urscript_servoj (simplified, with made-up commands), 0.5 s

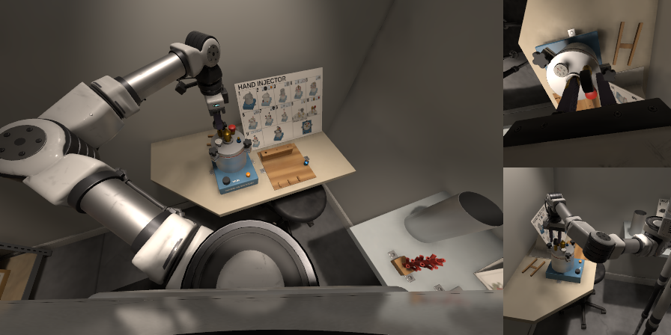R joints -67 105 83 103 74 93 34, 714 109 232, 1 0 -100, 95 31 1, 31. Torso joints 648. Base. Head -1 55. Camera 242 -1 625, 57 -1 -82, -2 -100 0
servoj([-1.1634, 1.8374, 1.4415, 1.8048, 1.2877, 1.6249, 0.5897])
rq_move(183)
set_torso([0.648])
set_base([0.000, 0.000, 0.0000])
set_head([-0.0174, 0.9589])

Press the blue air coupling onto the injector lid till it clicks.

servoj([-1.1137, 1.8885, 1.3911, 1.7876, 1.2243, 1.6686, 0.5592])
set_base([0.000, 0.000, -0.0003])
set_head([-0.0185, 0.9588])
